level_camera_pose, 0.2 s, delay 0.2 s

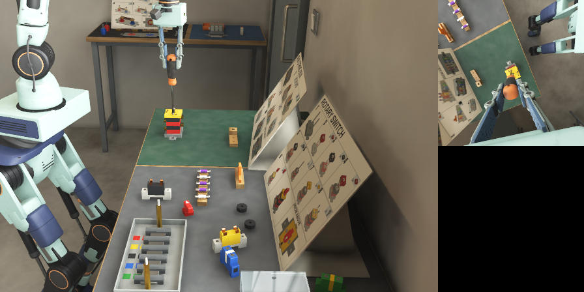R -144 413 1429, 2 100 3, -99 1 17, 31. Base. Camera 681, 1 45 89, 100 -2 0
R464603607502600503401501517031 B500500500

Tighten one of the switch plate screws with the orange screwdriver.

R464602607500600503403501476022
